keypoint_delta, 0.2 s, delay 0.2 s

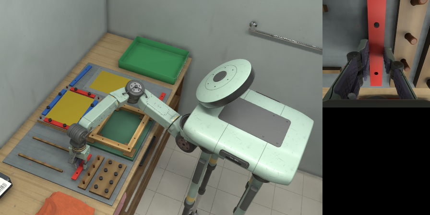R -257 1410 922, 0 100 0, 94 0 -35, 23. Base. Camera 1457, 7 72 69, 100 -10 0

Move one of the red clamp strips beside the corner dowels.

R500517500510501497490501504
